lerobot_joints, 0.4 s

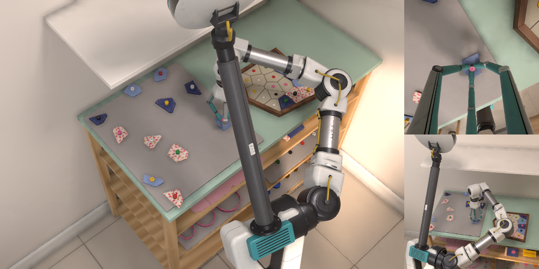R joints 147 40 -93 92 -71 101 16, 651 -132 26, 0 0 -100, -79 -61 0, 10, tips 0 -10 200, 11 6 200, -10 6 200. Torso joints 13. Base. Camera -278 423 1445, 52 -26 -81, -45 -89 0
{"j1.pos": 147.2, "j2.pos": 40.5, "j3.pos": -93.5, "j4.pos": 92.3, "j5.pos": -71.3, "j6.pos": 101.4, "j7.pos": 15.6, "grip.pos": 6, "thumb_x.pos": 0.0, "thumb_y.pos": -10.1, "thumb_z.pos": 199.6, "index_x.pos": 11.0, "index_y.pos": 5.6, "index_z.pos": 199.9, "middle_x.pos": -10.5, "middle_y.pos": 5.9, "middle_z.pos": 199.8, "t1.pos": 13.4, "forward.pos": 0.0, "left.pos": 0.0, "turn_left.pos": 0.0}

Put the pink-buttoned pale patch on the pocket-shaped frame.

{"j1.pos": 148.7, "j2.pos": 40.4, "j3.pos": -93.0, "j4.pos": 90.6, "j5.pos": -70.2, "j6.pos": 103.3, "j7.pos": 17.4, "grip.pos": 0, "thumb_x.pos": 0.0, "thumb_y.pos": -3.4, "thumb_z.pos": 197.4, "index_x.pos": 0.2, "index_y.pos": -0.1, "index_z.pos": 195.9, "middle_x.pos": 0.3, "middle_y.pos": 0.2, "middle_z.pos": 195.9, "t1.pos": 13.3, "forward.pos": 0.0, "left.pos": 0.0, "turn_left.pos": 0.0}
